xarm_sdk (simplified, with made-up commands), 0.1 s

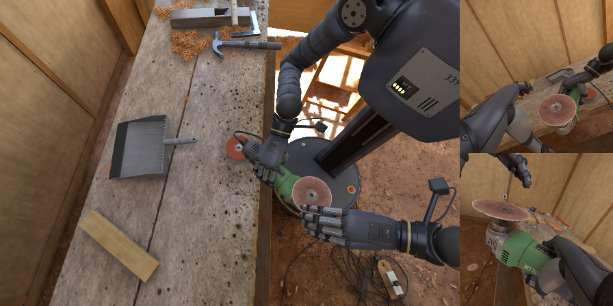R 437 -81 127, 19 39 -90, 93 23 29, 29, tips 23 23 122, 20 72 124, 4 62 123, -12 65 121, -28 70 109. L 439 70 252, 6 -45 -89, -71 61 -36, 96, tips 15 24 116, 21 -118 117, 4 -118 118, -12 -119 114, -28 -115 94. Camera 659 -17 793, -23 -31 -92, -77 63 -1
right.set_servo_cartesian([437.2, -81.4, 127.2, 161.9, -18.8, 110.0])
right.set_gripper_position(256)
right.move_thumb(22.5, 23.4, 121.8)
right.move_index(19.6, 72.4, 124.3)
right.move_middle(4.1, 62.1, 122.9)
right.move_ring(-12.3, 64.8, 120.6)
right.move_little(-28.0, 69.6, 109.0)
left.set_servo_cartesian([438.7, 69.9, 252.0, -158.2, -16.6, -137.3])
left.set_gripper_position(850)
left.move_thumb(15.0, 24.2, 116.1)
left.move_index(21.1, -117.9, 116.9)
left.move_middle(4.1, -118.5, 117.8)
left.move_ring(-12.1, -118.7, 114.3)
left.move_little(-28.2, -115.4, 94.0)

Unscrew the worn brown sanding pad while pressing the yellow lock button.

right.set_servo_cartesian([436.1, -82.8, 132.3, 161.8, -19.2, 110.2])
right.set_gripper_position(127)
right.move_thumb(21.8, 72.3, 96.9)
right.move_index(20.1, 42.0, 113.5)
right.move_middle(4.6, 54.6, 119.2)
right.move_ring(-12.3, 64.6, 120.5)
right.move_little(-26.9, 67.2, 109.0)
left.set_servo_cartesian([429.5, 39.5, 270.7, -173.5, -16.7, -132.1])
left.move_thumb(15.0, 24.3, 116.0)
left.move_index(21.0, -118.4, 116.8)
left.move_middle(3.8, -119.3, 117.6)
left.move_little(-28.0, -115.5, 93.9)
